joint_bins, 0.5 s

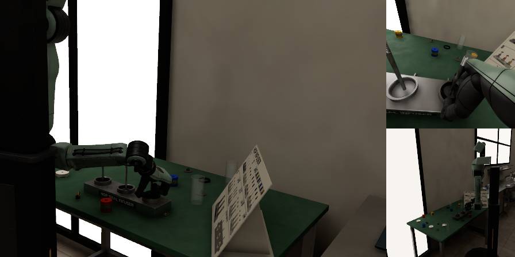R joints 81 -11 110 39 -83 -37, 288 -287 60, 22 29 -93, 80 -59 0, 31, tips 21 22 131, 21 91 132, 8 52 85, -13 49 75. Torso joints 766. Base. Camera -1078 -795 660, 94 25 -23, 27 -96 5

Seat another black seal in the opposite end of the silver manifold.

128 128 129 128 127 129 76 127 127 131 127 130 131 128 128 131 128 127 130 128 128 128 128
